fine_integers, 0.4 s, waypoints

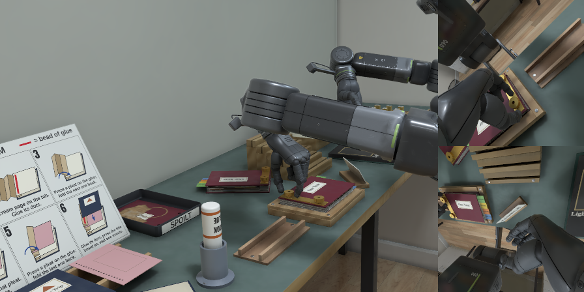R 418 -279 181, -69 71 -12, 17 0 -99, 26, tips 16 26 125, 21 67 126, 4 67 125, -12 68 121, -27 69 110. L 458 51 59, 1 0 -100, 98 -19 1, 20, tips 15 -23 124, 15 -70 125, 7 -44 70, -10 -40 62, -22 -40 56. Base. Camera -93 1082 495, 57 -78 -26, -82 -57 -6
41757,-27867,18100,-15486,-7393,4829,2614,1556,2603,12456,2098,6733,12563,390,6702,12513,-1233,6772,12139,-2727,6936,10951,45798,5124,5884,24213,19970,122,1957,1509,-2264,12430,1514,-7038,12543,666,-4406,7024,-977,-3974,6161,-2166,-3994,5582,0,0,0

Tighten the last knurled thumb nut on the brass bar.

41709,-27849,18133,-15488,-7399,4827,2613,1552,2607,12459,2100,6745,12525,387,6708,12510,-1232,6744,12133,-2721,6954,10953,45769,5184,5907,13848,28145,-19,2014,1524,-2229,12432,1512,-7105,12542,567,-4339,7372,-977,-3929,6562,-2066,-3894,5882,-1,0,-2
